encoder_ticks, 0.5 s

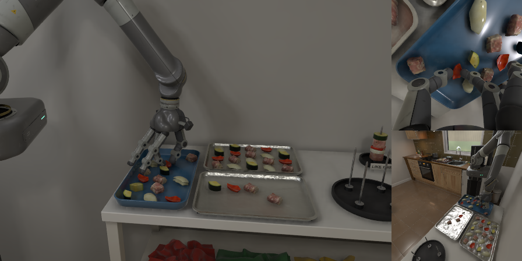R joints -48 45 -35 112 25 46 124, 510 148 30, -8 -4 -100, -84 -53 9, 15, tips 0 -21 175, 30 114 165, 0 18 178, -30 117 164. Torso joints 850. Base. Camera 455 -827 491, 14 93 -35, 99 -15 -1
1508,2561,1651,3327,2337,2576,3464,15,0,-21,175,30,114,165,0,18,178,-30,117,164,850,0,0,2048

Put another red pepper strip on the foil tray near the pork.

1493,2537,1632,3330,2311,2602,3471,0,0,-18,175,30,111,168,0,15,176,-30,116,165,850,0,0,2048
